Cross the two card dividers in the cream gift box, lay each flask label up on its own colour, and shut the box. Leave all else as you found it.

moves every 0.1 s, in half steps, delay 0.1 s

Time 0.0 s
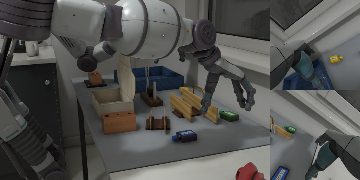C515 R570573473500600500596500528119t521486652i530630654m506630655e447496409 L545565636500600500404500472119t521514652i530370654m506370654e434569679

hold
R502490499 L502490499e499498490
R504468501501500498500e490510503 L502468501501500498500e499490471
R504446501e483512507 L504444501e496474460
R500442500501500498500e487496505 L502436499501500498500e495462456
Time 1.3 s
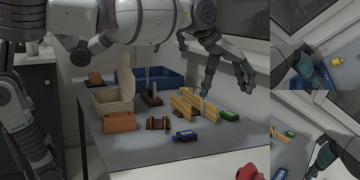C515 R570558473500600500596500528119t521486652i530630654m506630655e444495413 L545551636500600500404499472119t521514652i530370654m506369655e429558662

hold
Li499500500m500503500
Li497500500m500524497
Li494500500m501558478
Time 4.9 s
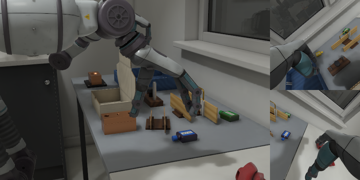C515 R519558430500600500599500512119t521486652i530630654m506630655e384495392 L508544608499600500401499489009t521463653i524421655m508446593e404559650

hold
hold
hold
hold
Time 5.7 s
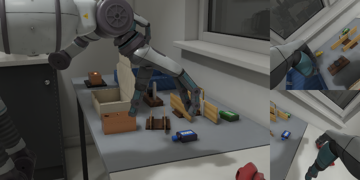C515 R518558430500600500599500511119t521486652i530630654m506629654e383495392 L507543608500600500401500489009t521463654i524421655m508446593e404559650

Ri494500499m501438475
Ri493500499m502438452
Rm502462449
Rm502486470
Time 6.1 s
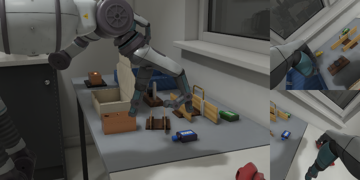C515 R518558430500600500599500511088t521486652i522629653m508559608e383495392 L507543608500600500401500489009t521463654i524421655m508446593e404559650

Rm501496490
Rm500498493
hold
hold
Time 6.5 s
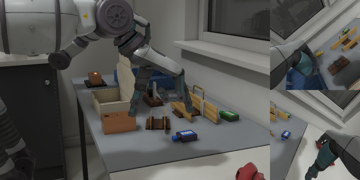C515 R518558430500600500599500511086t521486652i521630653m508555594e383495392 L507543608500600500401500489009t521463654i524421655m508446593e404559650

hold
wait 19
R501500502500498500500i500497501 L496500501500502500500
R500502508500488500500t500504501i500489502 L478502510503510497500
R502502514499476498500t500507502i500486502 L458506521505518497500
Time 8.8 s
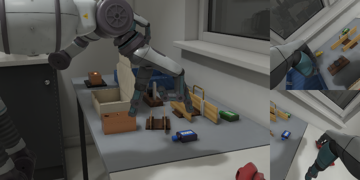C515 R518558430500600500599500513084t521486652i521628653m508554593e383495392 L506543608500600500400500491009t522463654i524421655m508446593e402559652

R501502520501468498500t500509501i500487501 L438512533507524494500
R503502526502464499500t500510500i500489500 L427516536508530492500
R503506528502462499500t500511500i500490500 L420520533508532492500
R503504528501460498500t500510500i500490500 L419520531507532494500
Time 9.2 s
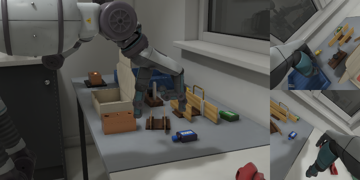C515 R519559435501600500593499536063t522498653i522610655m508554593e386497393 L493546615506600506401505510009t522463654i524421655m508446593e384560665

R503508526502460499500t500510500i500490500 L419520530506532492500
R505506528502462499500t500511500i500489500 L418518526506532492500
R503506528500462500500t500510500i500489500 L423518520506532492500
R504506530500462500500t500510500i501489500 L431516520504530493500
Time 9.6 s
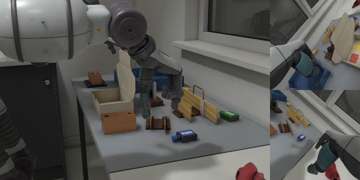C515 R519560441502600502579497561044t522511653i522596655m508554593e391503396 L476549620514599509406510533009t522463654i524421655m508446593e360556679

R504508530502460499500t500510500i501489500 L442514517504526493500
R504510532502460499500t500510500i501489500 L458510513503520495500
R506510531502462499500t500510500i500495500 L479506508
R507510533501462502500t500510500i501495500 L495504503500504500500
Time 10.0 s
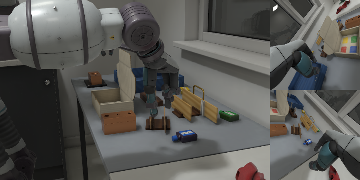C515 R520562447503600503558496581025t522524654i523583655m508554593e398510401 L465552624521597509414514549009t522463654i524421655m508446593e346550687

R505510536501462502500t500511500i500496500
R504510540502462499500t500503499i500495499
R505510542502462499500t501513497i502485496m500500497
R504510547501462502500t500502500i500500501m500500501
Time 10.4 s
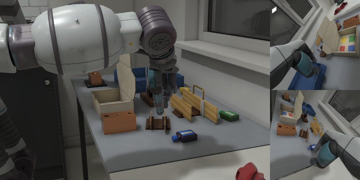C515 R521564455502600505533494594012t522534653i523578654m508554592e407516408 L465552624521597509414514550009t522463654i524421655m508446593e346550688

R506512554501462502500t499502501i499504502m500500501
R508516562500462500500t500504499i500499499m501500500
R507520575502460499500t499500500i500502500m500500501
R508520585502460501500t500499500m500500501
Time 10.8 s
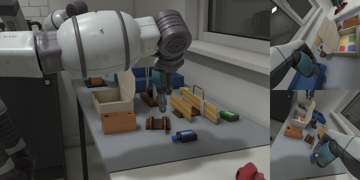C515 R522567468501600506505494600004t522540652i524574654m509554592e418521417 L465552624521597509414514550009t522463654i524421655m508446593e346550688

R508522595501462502500m500500501
R509522597501462502500
R509522589501462502500
R508518578502462499500
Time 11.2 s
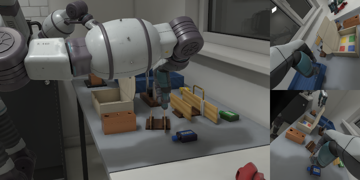C515 R524572488498600507476492597008t521538653i524578655m509554593e431525431 L465552624521597509414514549009t522463654i524421655m508446593e346550688

R508516568502462499500
R507516558501462502500
R507514552501462502500
R507512550501462502500 L500500500
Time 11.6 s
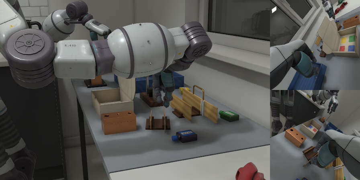C515 R525575501495600507450491586008t521538653i524578655m509554593e442526444 L465552624521597509414514549009t522463654i524421655m508446593e346550688

R506512548501462502500e551482551
R508512546501462502500e552466540
R507512542501462502500e553456536
R506512540501460502500e551454538
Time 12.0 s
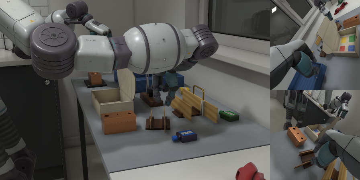C515 R526578511492599507428490569008t521538653i524578655m509554593e453520454 L465552624521597509414514549009t522463654i524421655m508446593e346550688

R506512538501460502500e550452543
R508514537501462502500e548456547
R508514537501462502500e542466557
R505518534501464502500e538470558
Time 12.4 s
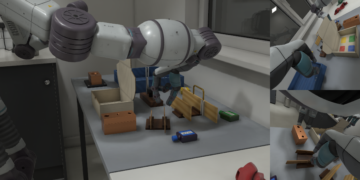C515 R528581519489599505412488545008t521538653i524578655m509554593e463512464 L465552624521597509414514549009t522463654i524421655m508446593e346550688

R506520530500468500500e531476554
R504520522500474500500e522484546
R502516514498484501500e513492527
Re506496509
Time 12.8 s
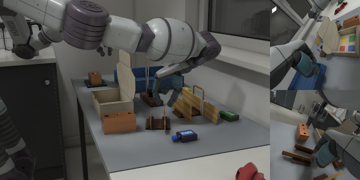C515 R528585525487599503404487525008t521538653i524578655m509554593e468508474 L465552624520597509414514549009t522463654i524421655m508446593e346550688

R500500500
hold
R499502498
R499516496
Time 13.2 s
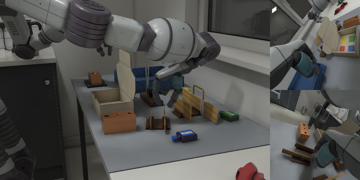C515 R528585525488599502404488524008t521538653i524578655m509554593e468508474 L465552624521597509414514550009t522463654i524421655m508446593e346550688

R498528494502500499500
R498534494
R499532496
R500526500
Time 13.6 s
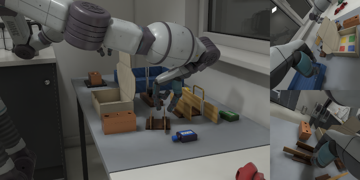C515 R528591524488599503404487524008t521538653i524578655m509554593e468510475 L465552624521597509414514550009t522463654i524421655m508446593e346550688

R500520500
R500512500
hold
hold
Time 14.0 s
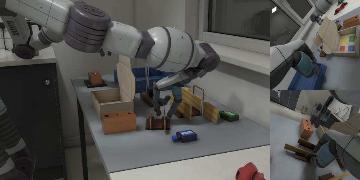C515 R528595524488599503404488524008t521538653i524578655m509554593e468512477 L465552624521597509414514550009t522463654i524421655m508446593e346550688

hold
Rt500502500i500496500
Rt500504500i500495500
Ri501494500
Rt500503500i501494500
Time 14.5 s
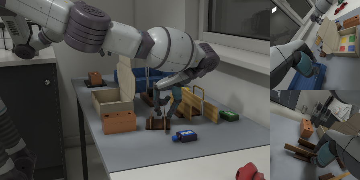C515 R528595524488599503404488524004t522540653i524574655m509554593e468512476 L465552624521597509414514550009t522463654i524421655m508446593e346550688

Rt500503500i501494500
Rt500503500i501494500
Rt500503501i501495500
Rt500503501
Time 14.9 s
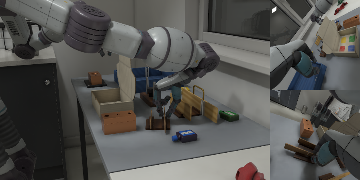C515 R528595524488599503404488524000t522544653i525567656m509554593e468512476 L465552624521597509414514550009t522463654i524421655m508446593e346550688

Rt500504500
Rt500502499i500498499
Rt500506498i501492498m500500498
Rt501511496i502487495m500499496
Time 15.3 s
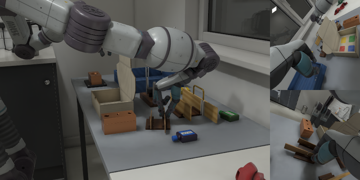C515 R528595524488599503404488524000t522545653i525566655m509554593e468512476 L465552624521597509414514550009t522463654i524421655m508446593e346550688

Rt501515495i502485494
Ri502486495m500500496
Rm500500496
Rm500500496
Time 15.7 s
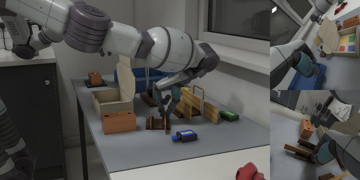C515 R528595524488599503404488524000t521547653i525564655m509554588e468512476 L465552624521597509414514550009t522463654i524421655m508446593e346550688

Rm500500496
hold
Rm500500496
R502492499
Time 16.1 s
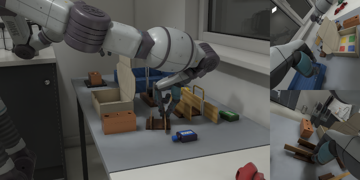C515 R528595524488599503404488524000t521547653i525564655m509554583e468512476 L465552624521597509414514550009t522463654i524421655m508446593e346550688

R502476499m500501497
R500454500500502500500
R498436499500504500500e502470467
R497436497500514500500m500501498e500462454
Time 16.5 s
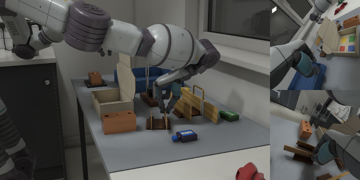C515 R528588524488599503404488525000t521547653i525564655m509555580e468508472 L465552624521597509414514550009t522463654i524421655m508446593e346550688

R493452496500526500500e495470448
R488478493501536502500e483494442
R488482493502538501500e476504440
R488482493502538501500e472506441
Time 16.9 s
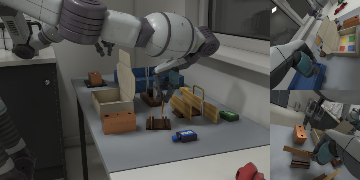C515 R527579523489599504411488543000t521547653i525564655m509556578e465505460 L465552624521597508414514550009t522463654i524421655m508446593e346550688

R486486493502538501500e468506440
R486488493502540499500
R486490493502540499500
R483488492502538501500e457516445
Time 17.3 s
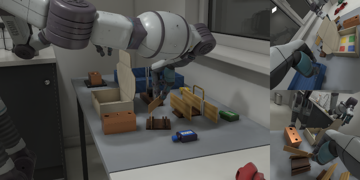C515 R524576522491599507426489566000t521547653i525564655m509556578e458506448 L465552624521597508414514550009t522463654i524421655m508446593e346550688

R481492492502538501500
R481492492502538499500
R481492491500538500500
R481492491500538500500
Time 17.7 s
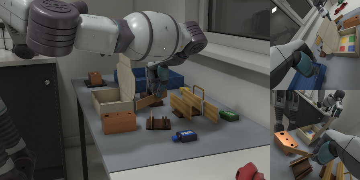C515 R520574521493599510447488584000t521547653i525564655m509556578e449508436 L465552624521597508414514550009t522463654i524421655m508446593e346550688

R477494492502538499500
R475492490502538499500
R472492489502538499500e447486439
R470492489502538499500t503514496e447482439
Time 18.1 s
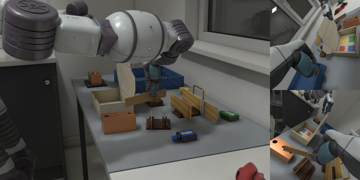C515 R516572519496599511472489595000t521547653i525564655m509556578e438507424 L465552624521597508414514550009t522463654i524421655m508446593e346550688

R468494488502538499500e444482442
R463496487502538499500e442482443
R460492488502538499500e440476445
R453496487502538499500e441472447
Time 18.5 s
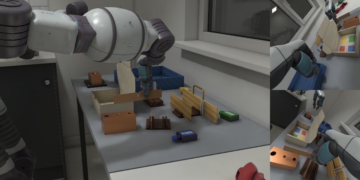C515 R509570516499599512500488599000t521547653i525564655m509556578e427502412 L465552624521597508414514550009t522463654i524421655m508446593e346550688

R452494490502538499500
R446500491500538500500
R445500496500538500500
R445500502502538499500
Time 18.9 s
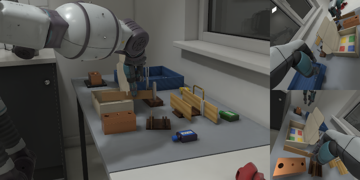C515 R498570514503599511527488595000t521547653i525564655m509556578e415495402 L465552624521597508414514550009t522463654i524421655m508446593e346550688

R444500508502538499500
R446502516500538500500
R451502525500538500500
R458504536500536500500
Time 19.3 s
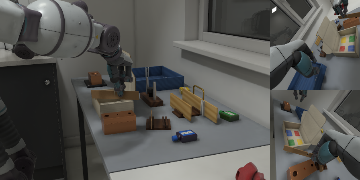C515 R487570517506599510553488584000t521547653i525564655m509556578e407493398 L465552624521597509414514550009t522463654i524421655m508446593e346550688

R464506543500538500500
R471504547500538500500
R474504552499538498500
R477506556499538498500e511580541
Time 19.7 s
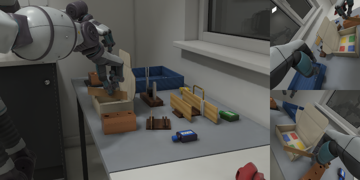C515 R479571526508599509573488567000t521547653i525564655m509556578e406504402 L465552624521597509414514550009t522463654i524421655m508446593e346550688

R480508559499540498500e516588552
R483508562499540498500e519598565
R486508564499538498500
R486514566498538501500
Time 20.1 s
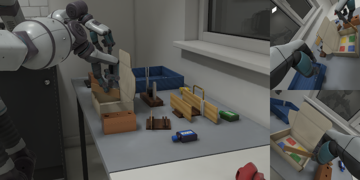C515 R475572538511599507589487544000t521547653i525564655m509556578e409524414 L465552624521597509414514550009t522463654i524421655m508446593e346550688

R489514569498538501500
R488518565498536501500
R492522556498530499500
R494522539498520499500
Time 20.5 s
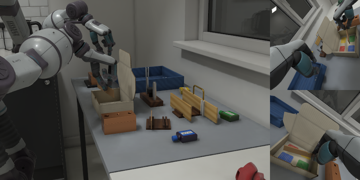C515 R473575551512599504597488519000t521547653i525564655m509556578e412544435 L465552624521597509414514549009t522463654i524421655m508446593e346550688

hold
hold
hold
hold
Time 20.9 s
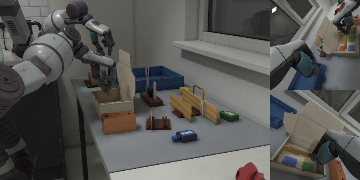C515 R472577555513599503598487513000t521547653i525564655m509556578e412547439 L465552624521597509414514550009t522463654i524421655m508446593e346550688

hold
R516520506501504504500e509504510
R529540509502510506500e509510518
R529554507502508506500
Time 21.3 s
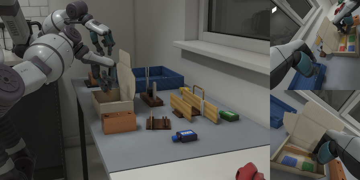C515 R474580555511599503599489511000t521547653i525564655m509556578e413548441 L465552624521597509414514550009t522463654i524421655m508446593e346550688

R518556504501504502500
R507556502
R502548501
R500536500502500499500
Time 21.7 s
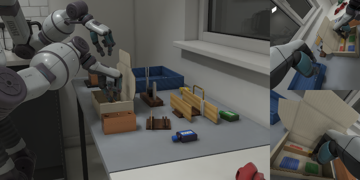C515 R478592556509600503599491508000t521547653i525564655m509556578e410551442 L465552624521597509414514550009t522463654i524421655m508446593e346550688

R500526500
R500514500e499498498
hold
hold
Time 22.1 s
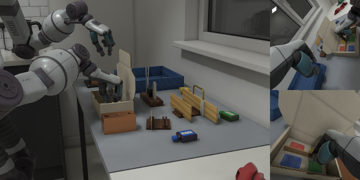C515 R478596556509599503599490507000t521547653i525564655m509556578e409551442 L465552624521597509414514550009t522463654i524421655m508446593e346550688

Rt503510497i502490497
Rt501504499i501496499
Rt500499500i499500500
Ri499500500
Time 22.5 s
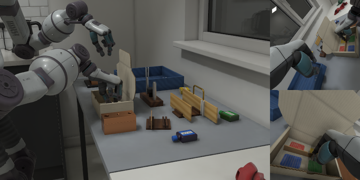C515 R478596556509599503599490507000t521546653i526565655m509556578e409551442 L465552624521597509414514550009t522463654i524421655m508446593e346550688

Rt500499500i500501500
Rt500499500i500501500
Rt500497500i499506501
Rt501494499i499512499m500499504
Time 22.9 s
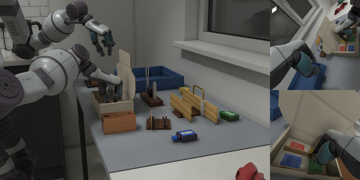C515 R478597556509600503599490507000t521543654i525564655m509556578e409551442 L465552624521597509414514550009t522463654i524421655m508446593e346550688

Rt501494499i498516498m500498508
Rt500497500i499509499m500498509
Rt500501500i500503500m500500508
Rt500503500i500498501m500501506
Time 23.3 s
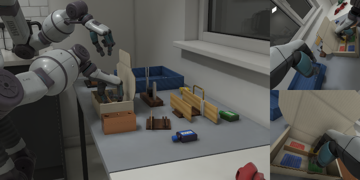C515 R478597556509600503599490507007t521538653i524578654m509553587e409551442 L465552624521597509414514550009t522463654i524421655m508446593e346550688

Rm500500503
Rm500500503
hold
hold
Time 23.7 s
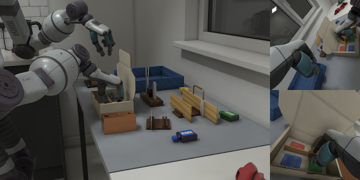C515 R478597556509600503599490507003t522541653i524575655m509554592e409551442 L465552624521597509414514550009t522463654i524421655m508446593e346550688

hold
hold
hold
hold
